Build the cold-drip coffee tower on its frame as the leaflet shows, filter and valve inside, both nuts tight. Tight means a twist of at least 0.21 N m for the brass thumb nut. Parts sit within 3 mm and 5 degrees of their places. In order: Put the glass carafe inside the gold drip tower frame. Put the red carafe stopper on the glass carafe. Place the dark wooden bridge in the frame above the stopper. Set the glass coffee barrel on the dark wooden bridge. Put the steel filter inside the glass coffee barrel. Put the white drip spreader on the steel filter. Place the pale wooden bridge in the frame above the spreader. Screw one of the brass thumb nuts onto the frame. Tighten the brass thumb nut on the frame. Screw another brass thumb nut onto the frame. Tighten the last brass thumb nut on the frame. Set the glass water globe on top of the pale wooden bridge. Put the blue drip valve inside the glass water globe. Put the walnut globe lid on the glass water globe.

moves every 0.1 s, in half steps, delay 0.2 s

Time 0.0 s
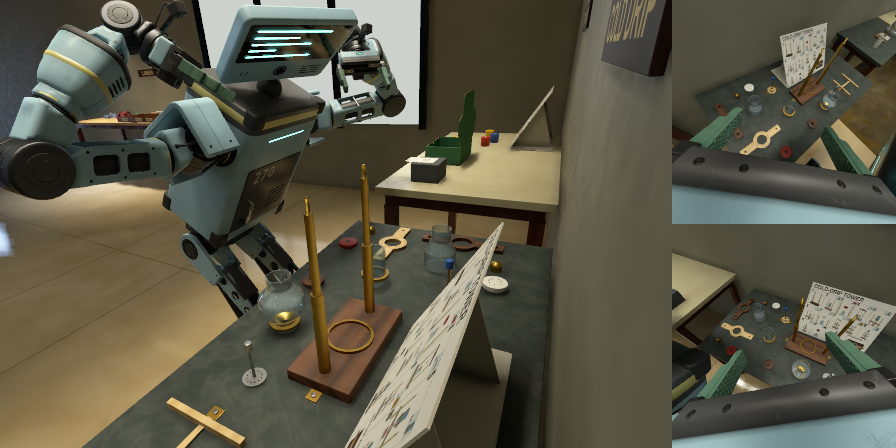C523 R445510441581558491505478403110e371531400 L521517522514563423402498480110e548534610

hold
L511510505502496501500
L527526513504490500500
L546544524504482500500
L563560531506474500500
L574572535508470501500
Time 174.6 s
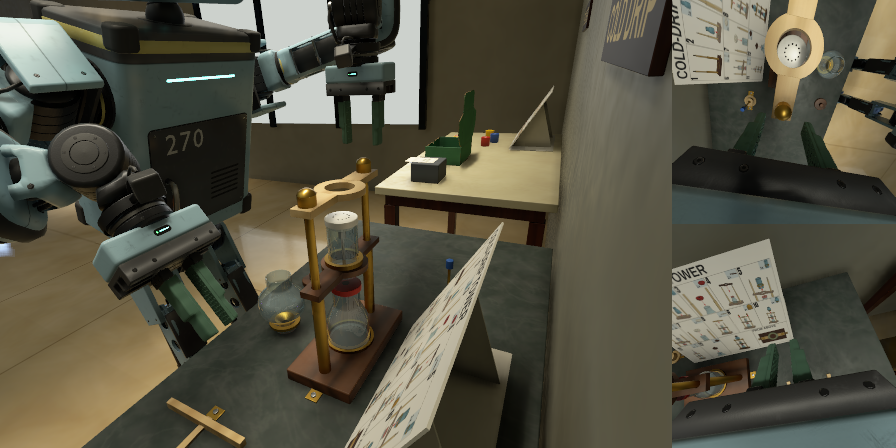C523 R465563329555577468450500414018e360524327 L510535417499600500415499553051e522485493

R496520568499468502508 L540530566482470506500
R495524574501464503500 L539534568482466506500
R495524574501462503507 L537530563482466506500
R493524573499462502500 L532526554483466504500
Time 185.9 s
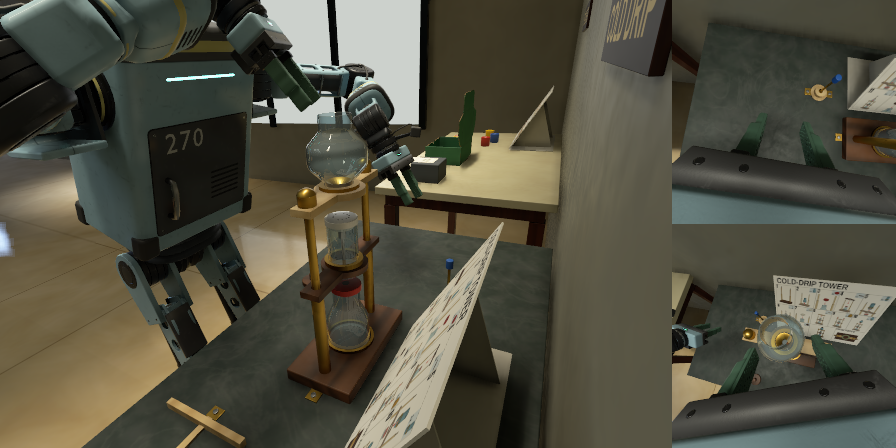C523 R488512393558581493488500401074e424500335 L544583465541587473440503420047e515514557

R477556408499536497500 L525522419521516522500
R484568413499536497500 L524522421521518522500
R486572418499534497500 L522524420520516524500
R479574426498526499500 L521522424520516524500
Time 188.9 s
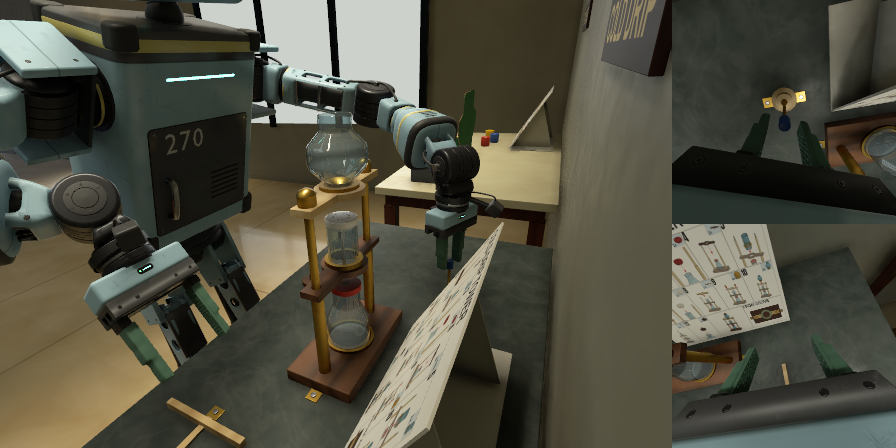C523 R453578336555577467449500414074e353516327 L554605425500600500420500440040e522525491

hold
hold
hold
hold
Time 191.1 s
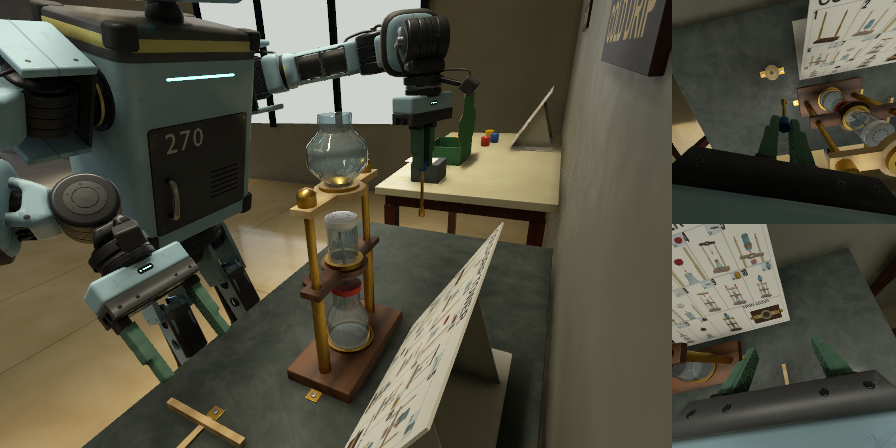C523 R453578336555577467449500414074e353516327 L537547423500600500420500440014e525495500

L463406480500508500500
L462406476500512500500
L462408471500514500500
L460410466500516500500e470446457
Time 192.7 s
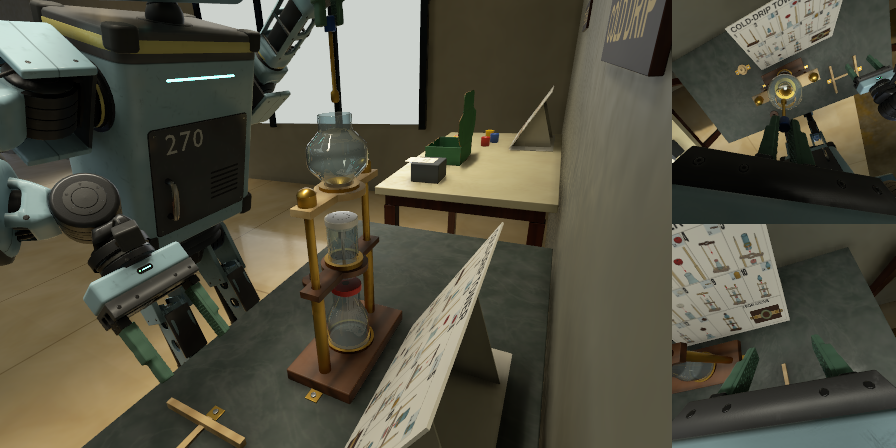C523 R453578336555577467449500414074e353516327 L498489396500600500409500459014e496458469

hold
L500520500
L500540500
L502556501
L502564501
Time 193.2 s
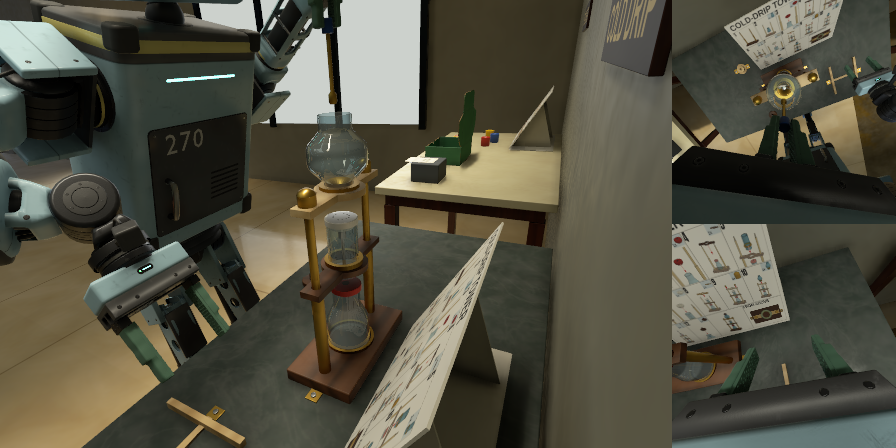C523 R453578336555577467449500414074e353516327 L498490396500600500409500458014e496458470

L500570500
L500570500
L498568499
L500566500
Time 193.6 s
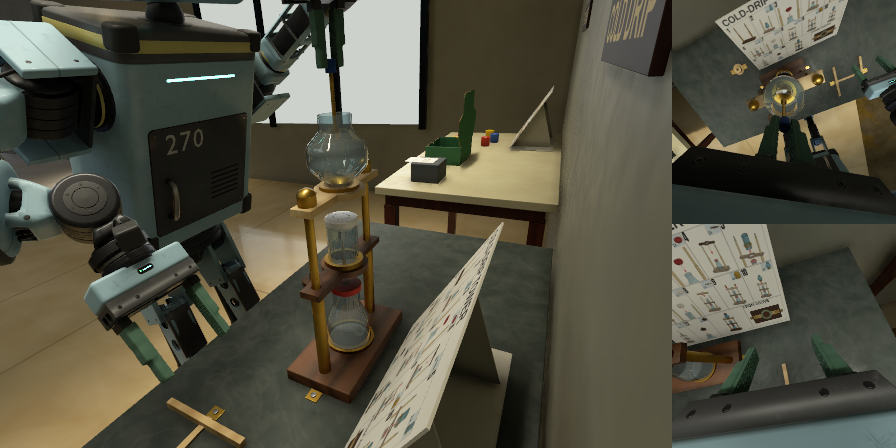C523 R453578336555577467449500414074e353516327 L498504396500600500409500458014e502463472

L500556500
L500538500
L500520500
hold
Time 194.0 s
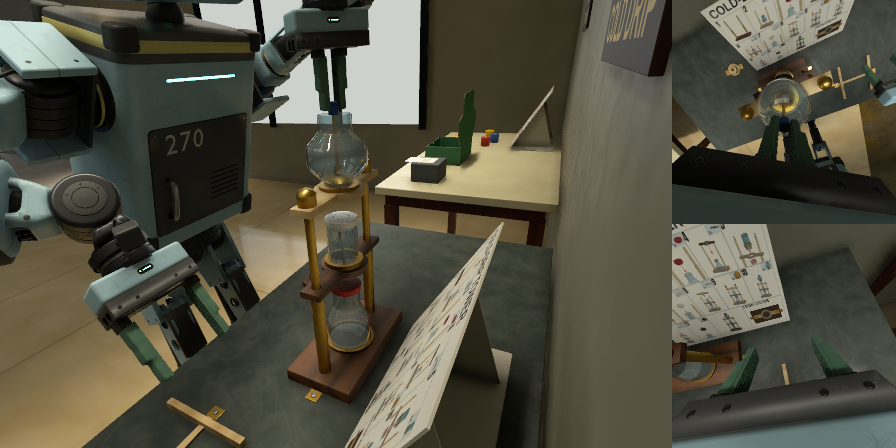C523 R453578336555577467449500414074e353516327 L498518396500600500409500458014e506469472

hold
hold
L500502500
L500504500
L500506500
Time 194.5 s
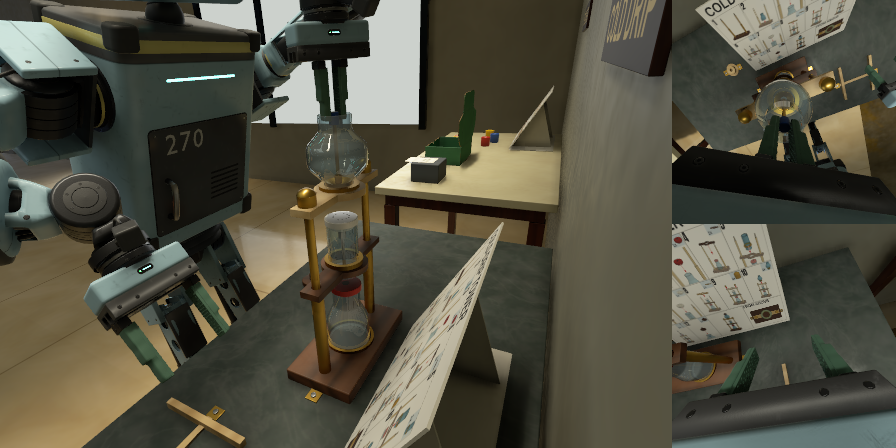C523 R453578336555577467449500414074e353516327 L498521396500600500409500458014e507470472

L500508500
L500510500
L500510500
L500510500
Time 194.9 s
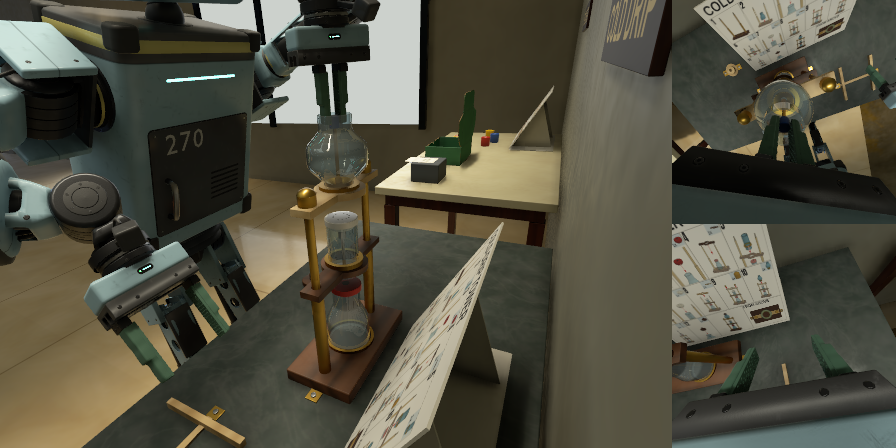C523 R453578336555577467449500414074e353516327 L498522396500600500409500458014e507470472

L500510500
L500508500
hold
hold
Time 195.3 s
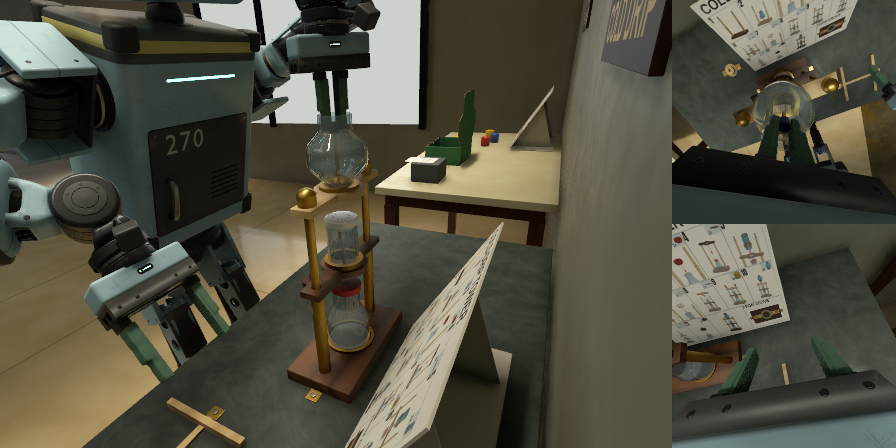C523 R453578336555577467449500414074e353516327 L498524396500600500409500458014e508471472

L500504500500500500510
L500504500500500500505
L500502500
hold
hold
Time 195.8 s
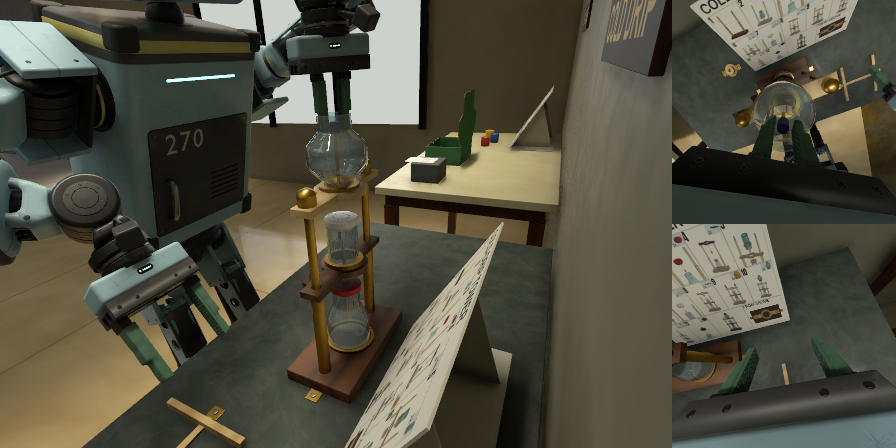C523 R453578336555577467449500414074e353516327 L498525396500600500409500458019e508472472

hold
hold
hold
hold
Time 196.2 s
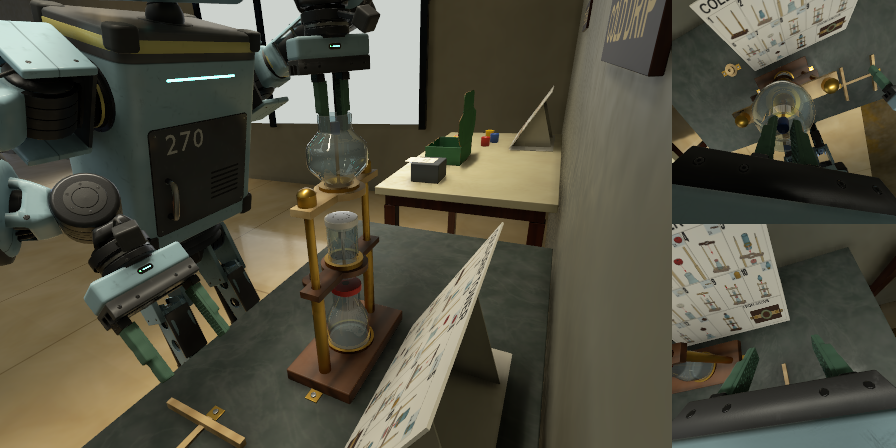C523 R453578336555577467449500414074e353516327 L498525396500600500409500458019e508472472

hold
hold
R499510508500490500497 L500478500
R499520519500482500500 L500456500
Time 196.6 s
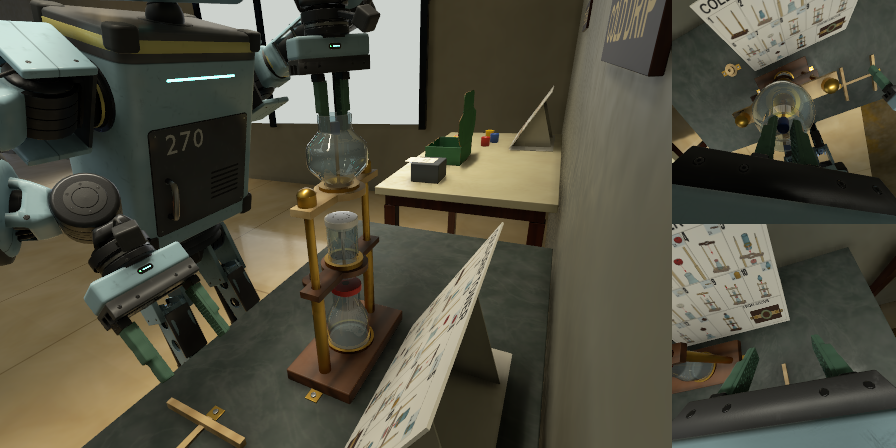C523 R453578336555577467449500414074e353516327 L498525396500600500409500458019e508472472

R499530528500474500496 L499442502
R498540536500466500490 L501444507498502499537
R499542539501462498500 L513464531493502497500
R496542540501462498496 L525490560487502495540e535482584
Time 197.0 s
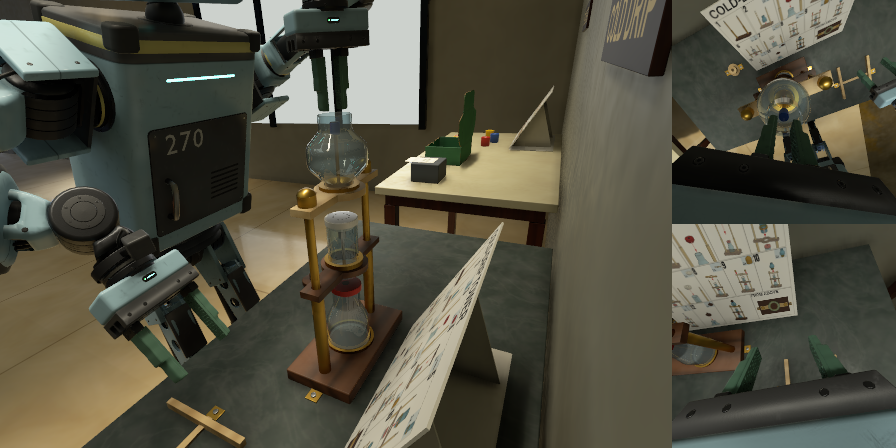C523 R453583340559577476462500407061e352516328 L498515396500600500409500458019e506468473

R498542542500462500500 L533512581482504492540
R498540542500464500494 L536524591478504491540
R496544540500464500500 L537542589480502492540
R495542537500462500494 L537546583480498492528
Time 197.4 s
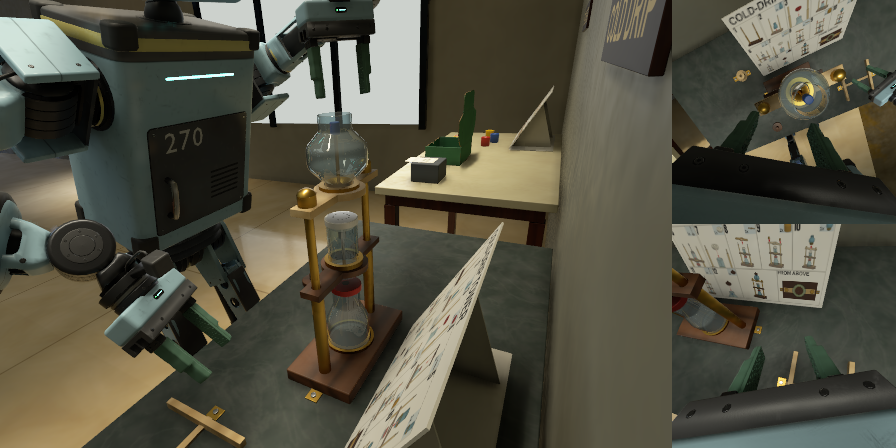C523 R453593349564577494490500400051e351517328 L503514410505599489408500461075e512465488

R495544533500462500500 L538556574480494492500
R497546529500464500497 L540564571480492492500
R498552516500464500500e530508491 L539570564482488490500e508542594
R499554502500466500500 L536570558484486491500e502540583
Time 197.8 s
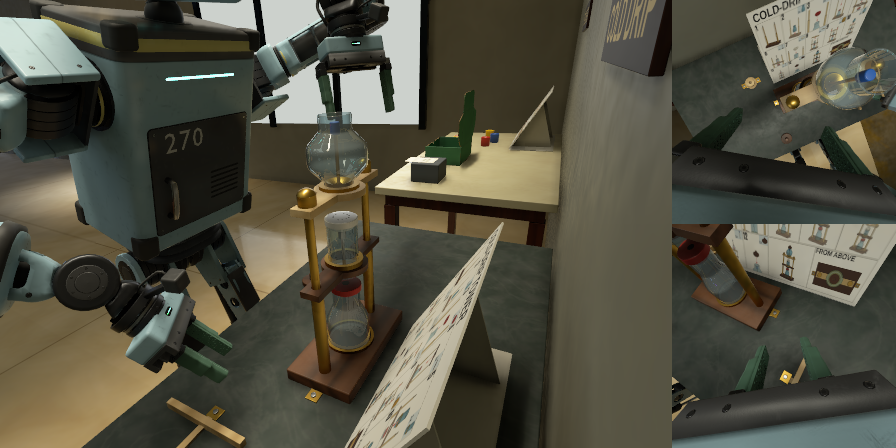C523 R452602357563577512518500402042e353521328 L512525427512596473409500458110e520472515

R501542483501476498500 L527554544488488493500
R503528473 L517534531493490495500
R502522468500494500500 L514526523495492496500
R503522467 L514528523495492496500
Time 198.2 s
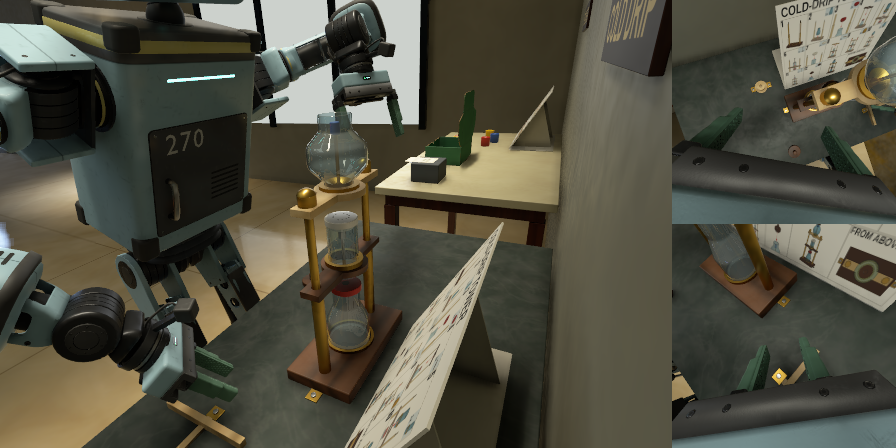C523 R452612356560576525539500408042e360522326 L519538439521591464413500450110e521481533

R504520465497496501500 L516528524494492498500
R504522454497500501500 L519534532495490496500
R506522429500506500500 L526548548494484493500
R508522408500510500500 L530558558490478492500e484540560
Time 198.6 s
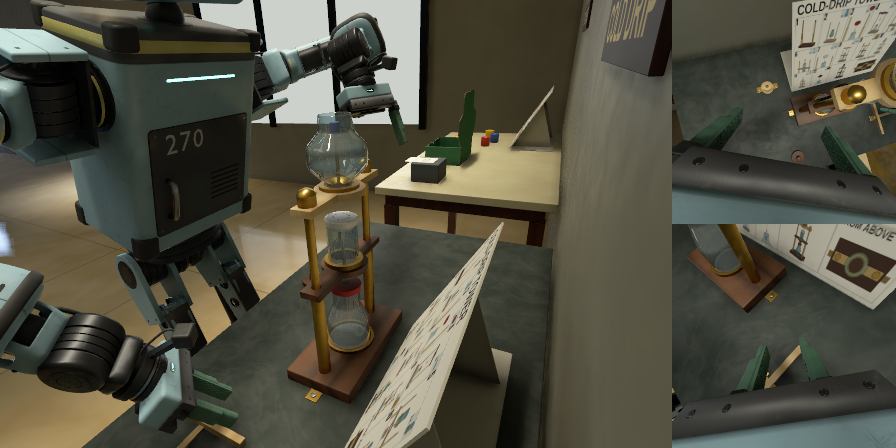C523 R453617349558577526542500409042e365520325 L522544444526589462417501445110e521485539

R510518398499514502500 L536564565489476491500e477544566
R515512391498520499500 L538568570489474491500
R516512390498524499500 L537572574490474492500
R517512401500526500500 L537570574491472490500
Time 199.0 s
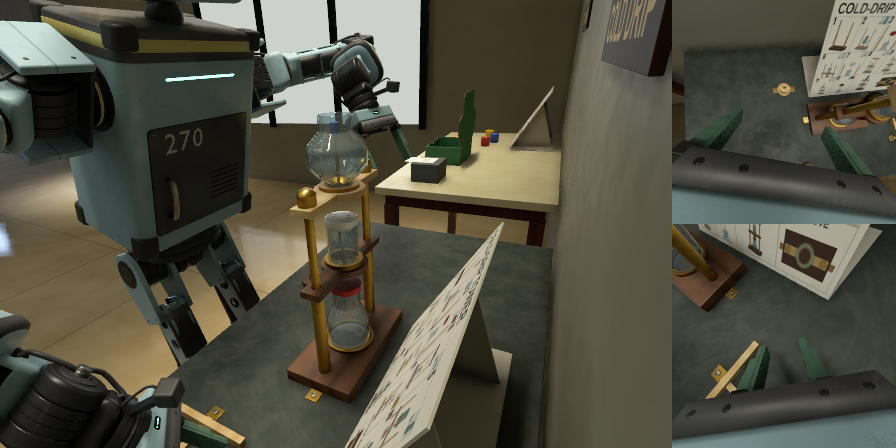C523 R455621329560577522533501406042e365526326 L529557457537584461427501432110e518494552

R525506456500524500500 L536566569491474490500
R526502511500520500500 L533558561492476492500
R521496543498512499500 L521540543495484496500
R510496554 L512522524497492497500
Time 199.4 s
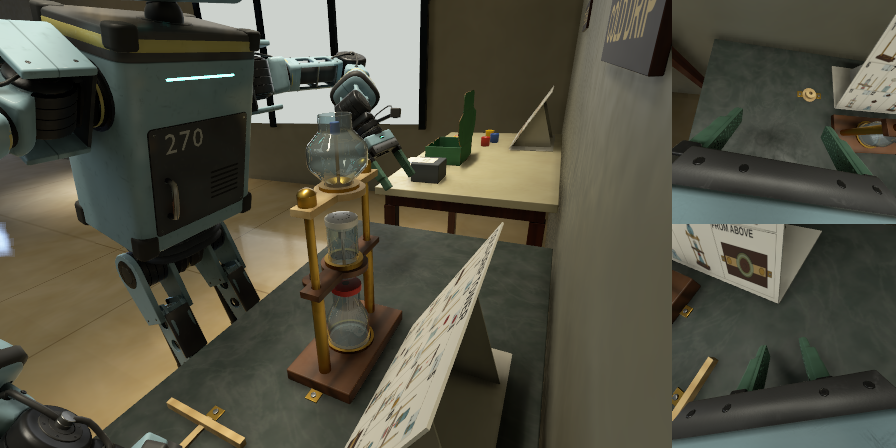C523 R460623315563577511516501401042e368529326 L537572473550579465442501419110e510505565

R507498557500498500500 L509514515497494497500
R506498559503496499500 L505512513499494497500
R505496565e558456491 L503508508
R505496571500496500500e563456494
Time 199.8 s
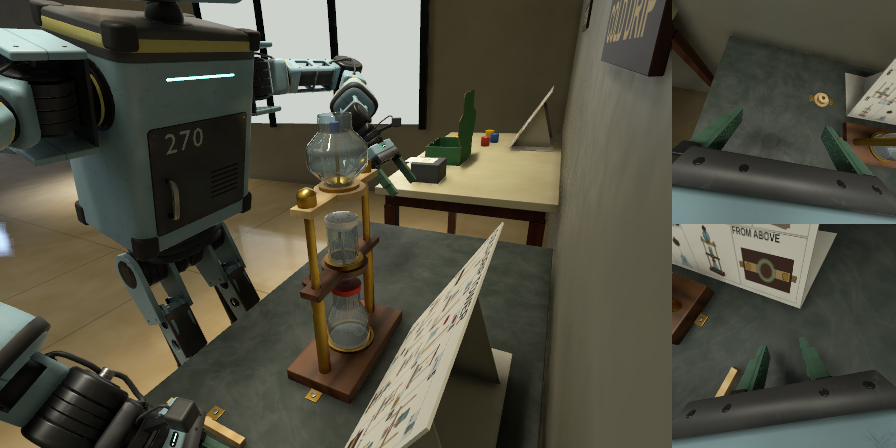C523 R462622326564577508513500401042e374522324 L539578478555577466448500415110e507508569

R503496575499494502500e555470499 Le503494499
R500498589501494503500e540488502
R503492601499492502500e533498503
R502494609499492502500e533508505
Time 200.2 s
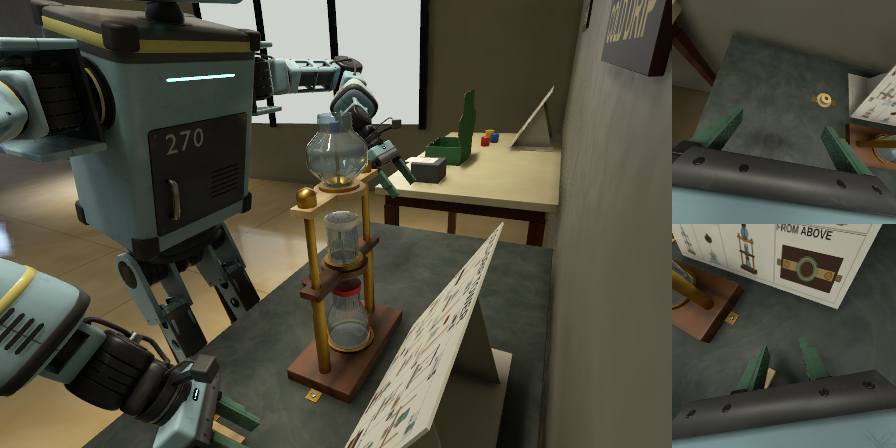C523 R463621342564576511517500401042e386514323 L540578479555577467449500414110e507508569

R506492611500492500500e532516507
R505492608500490500500e528524510
R503492607500490500500e526534511
R505492608500490500500e525542513
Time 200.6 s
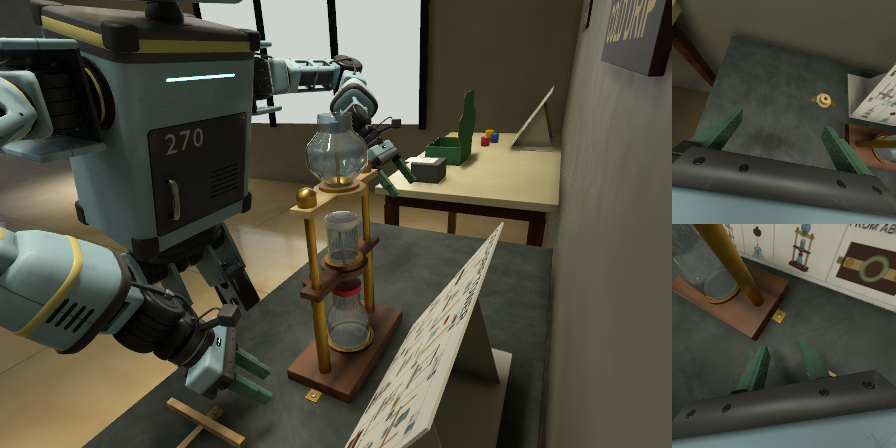C523 R464619365563576514523500403042e394516324 L540578479555577467449500414110e507508569

R504494610502490501500e524552516
R505490608500490500500e524558521
R503490607500490500500e528560527
R504492610500490500500e544554534
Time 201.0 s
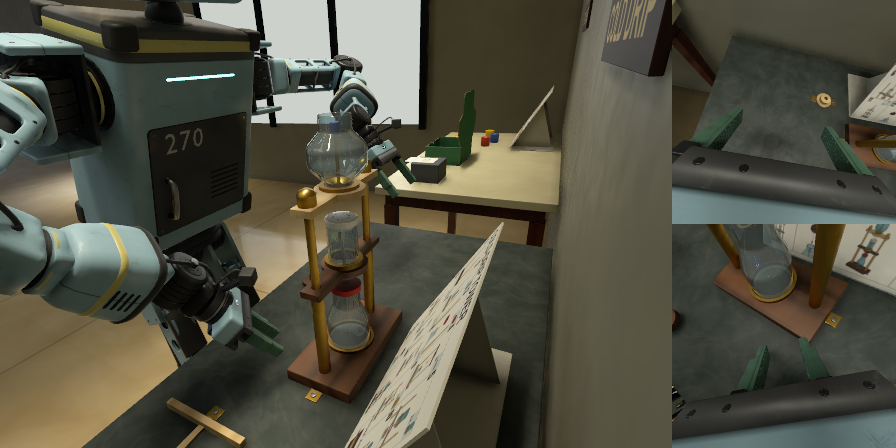C523 R465617389561577519530500405042e400525327 L540578479555577467449500414110e507508569

R507492607500492500500
R506492611500492500500
R504492610500490500500
R504490610500490500500
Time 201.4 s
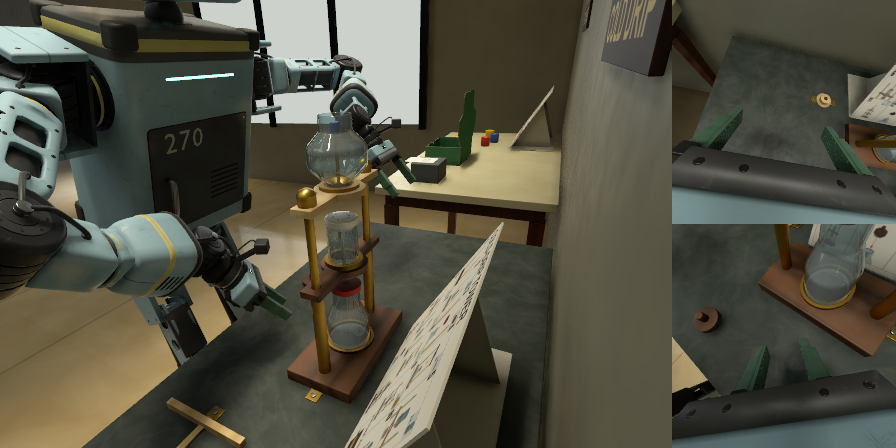C523 R466616413560577523536500407042e410536334 L540578479555577467449500414110e507508569

R503492607500492500500
R505494602500492500500
R505494593500492500500
R502494572500494500500
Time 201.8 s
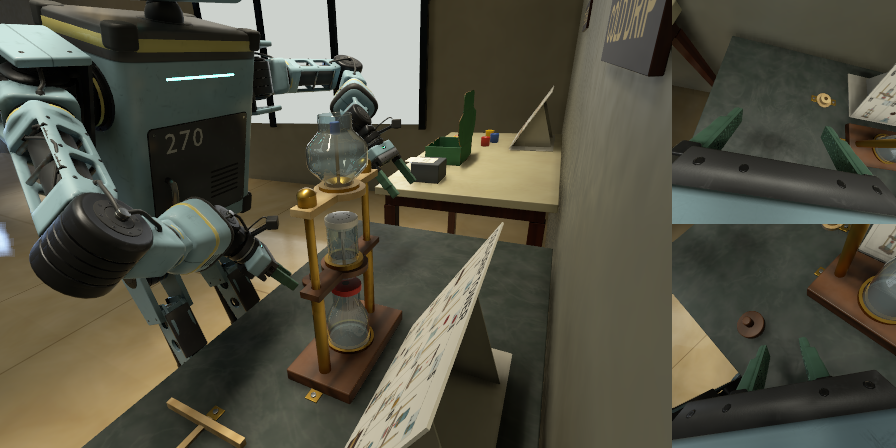C523 R467614437558577527543500409042e425545348 L540578479555577467449500414110e507508569

R502496548502496501500
R501498524
hold
R500500500
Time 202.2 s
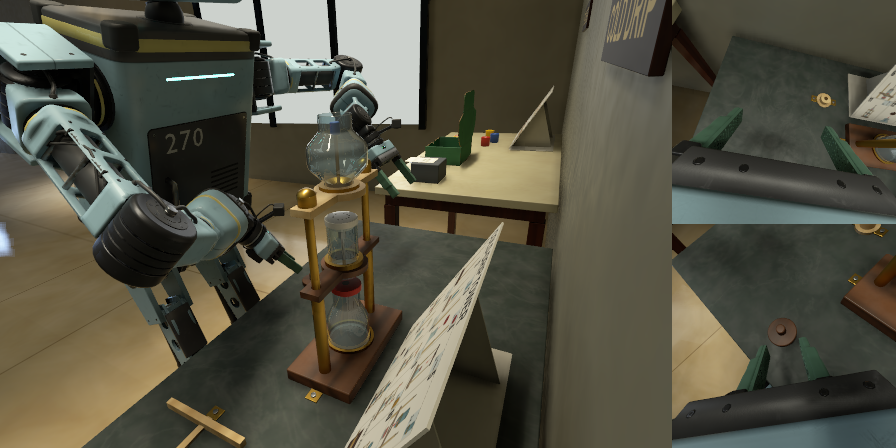C523 R468613451557577530546500411042e433550360 L540578479555577467449500414110e507508569

hold
R504504502
R514516508
R524530516498498499500
R533538520
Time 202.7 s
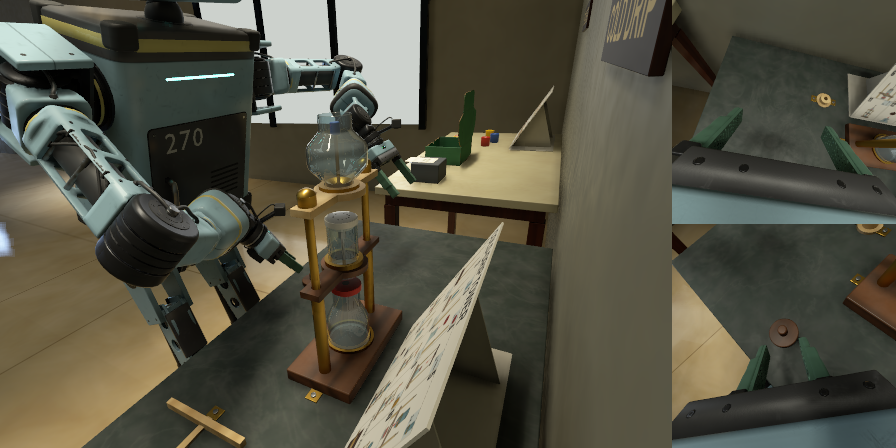C523 R469613452557577530546500411042e434550360 L540578479555577467449500414110e507508569

R535540521
R530536517
R523528512
R513516505
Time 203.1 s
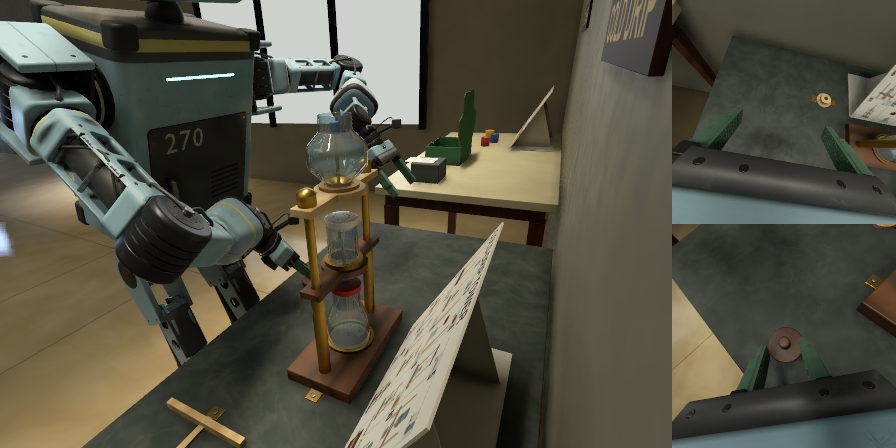C523 R475621456557577530547500412042e436553366 L540578479555577467449500414110e507508569

hold
R500500500
R500500500500500500460
R500500500500500500460
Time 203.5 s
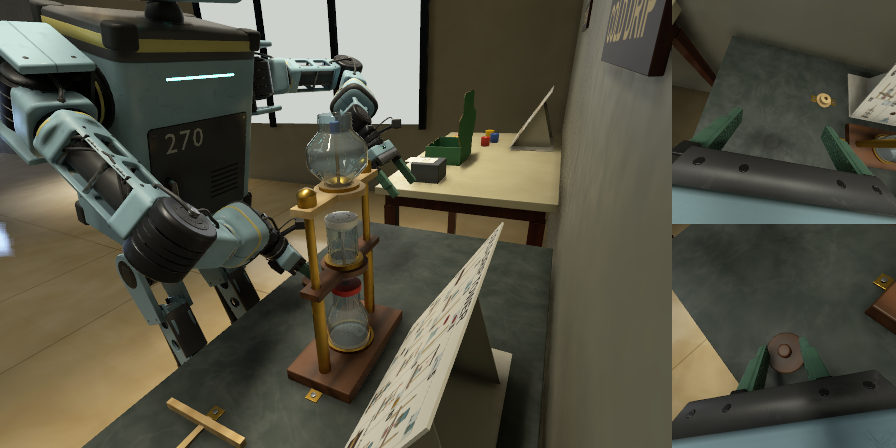C523 R478624457557577530547500412042e437554369 L540578479555577467449500414110e507508569

R500500500500500500466
hold
hold
hold
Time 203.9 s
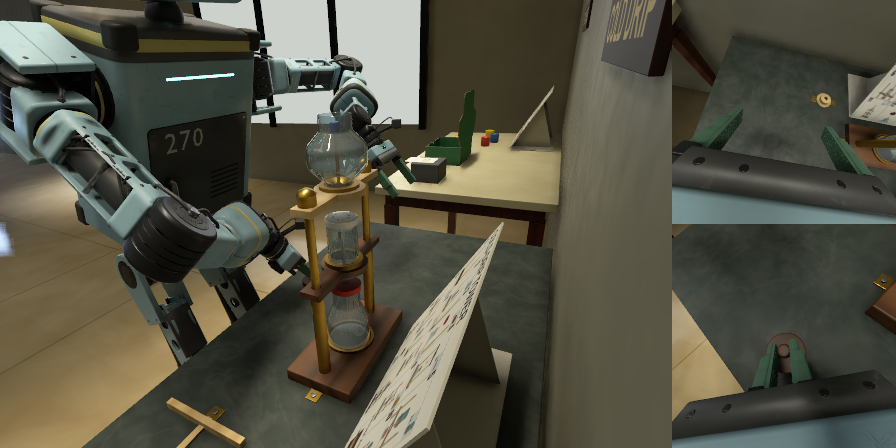C523 R478624457557577530547500412016e437554369 L540578479555577467449500414110e507508569

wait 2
R500476500
R501450498
R503428493500502500500
R506414485500504500500
R509402473500506500500
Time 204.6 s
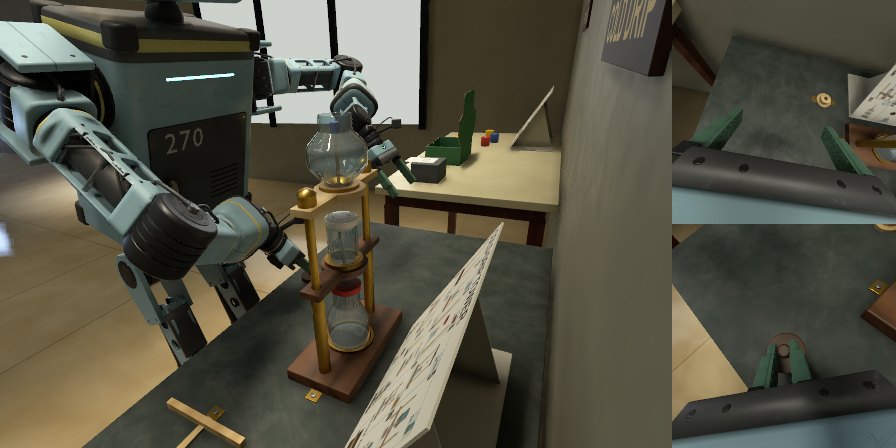C523 R478619457557577530547499412016e438552368 L540578479555577467449500414110e507508569

R512398466500508500500
R514398462500510500500
R514396460500510500500
R514398460500510500500
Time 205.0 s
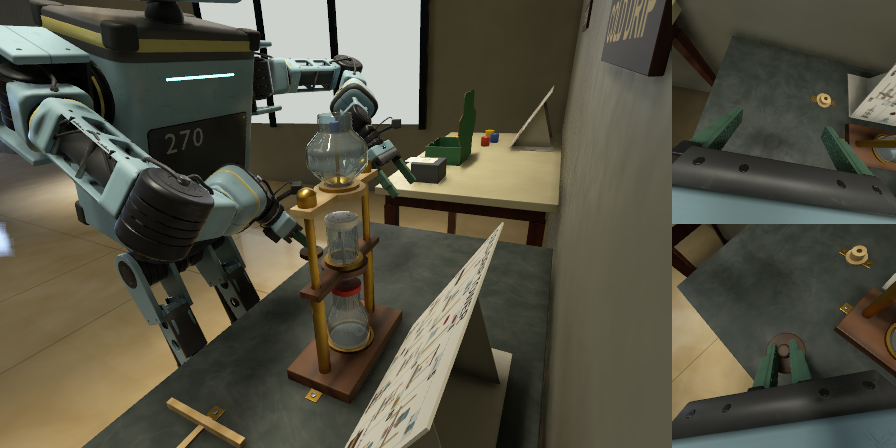C523 R479599452558577527543500410016e441540361 L540578479555577467449500414110e507508569

R514398460500510500500
R512398462501510498500
R512398462500508500500
R514398460500508500500
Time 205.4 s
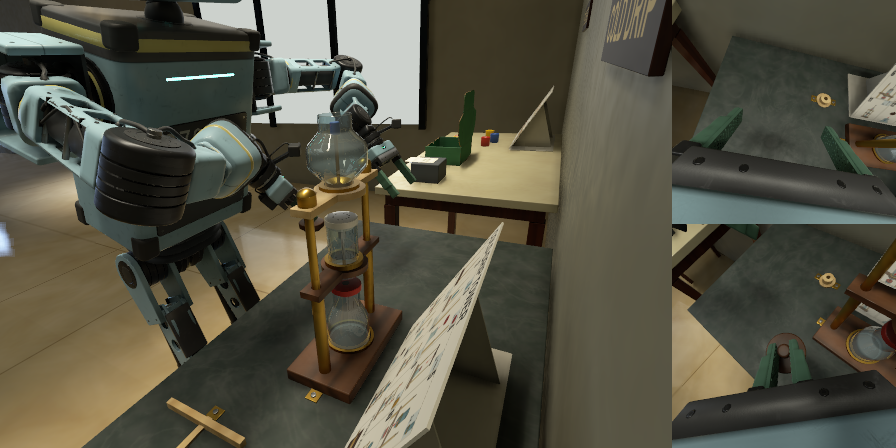C523 R482576443560577523536500407016e442525353 L540578479555577467449500414110e507508569

R515396459500510500500
R513398458500510500500
R513398458498510499500
R513398458498510499500
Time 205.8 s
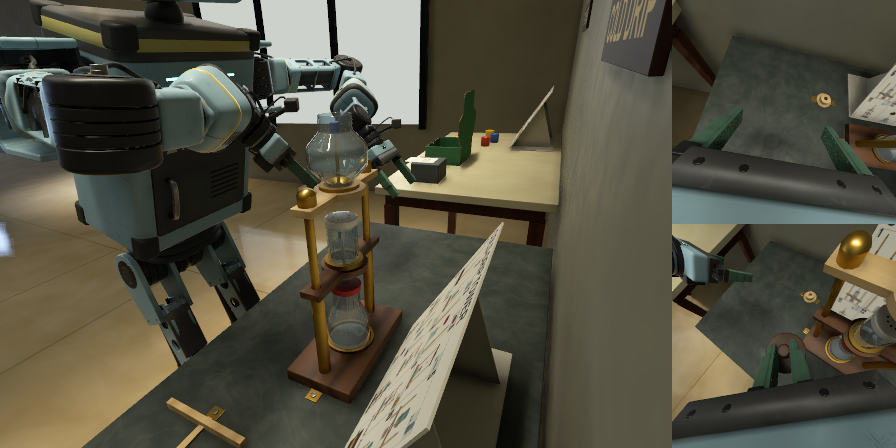C523 R485554434561577519530500404016e439509347 L540578479555577467449500414110e507508569

R513398458500512500500
R512402455500512500500
R513402449500512500500
R515404443500514500500
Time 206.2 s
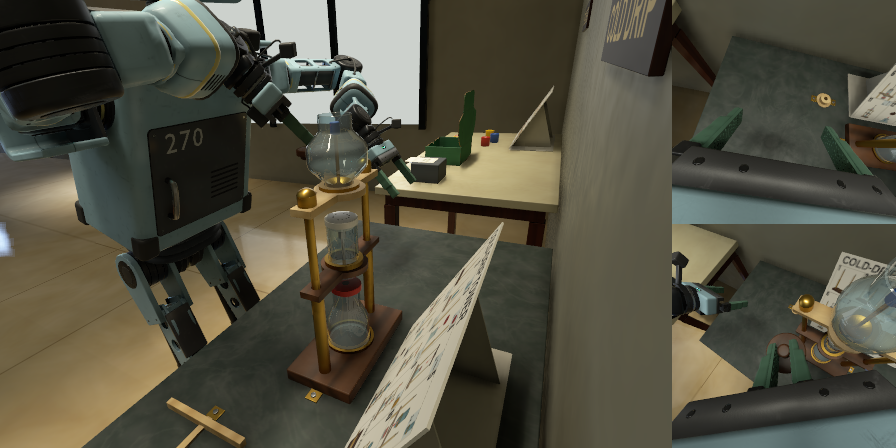C523 R487531425563577514522500402016e433494342 L540578479555577467449500414110e507508569

R513412436500518500500
R513438423500524500500
R512466414500528500500
R507494425500526500500
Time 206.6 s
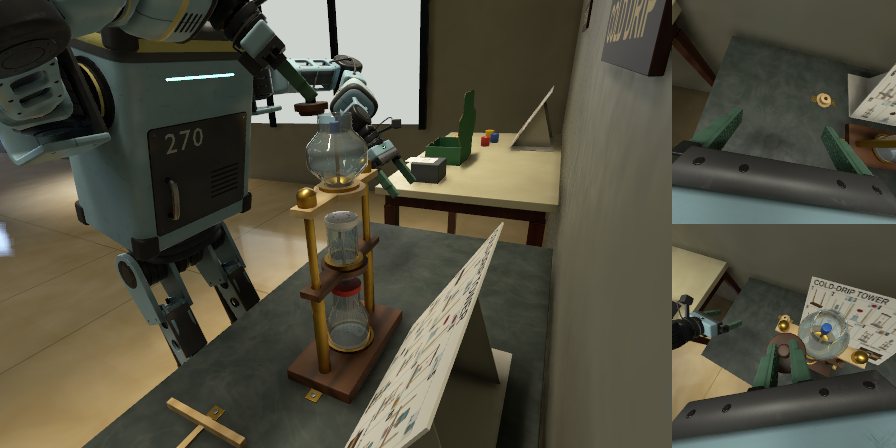C523 R490510413564577507511500401016e425483339 L540578479555577467449500414110e507508569

R504510450498518499500
R501512477498510499500
R500504494
hold
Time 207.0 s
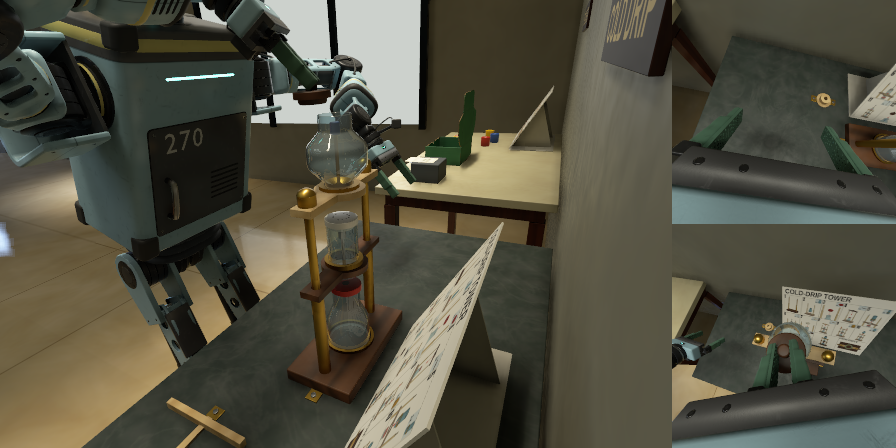C523 R492507398564577496494500400016e418483335 L540578479555577467449500414110e507508569

hold
R520502500
R537504500499500502500
R537510500497500503500
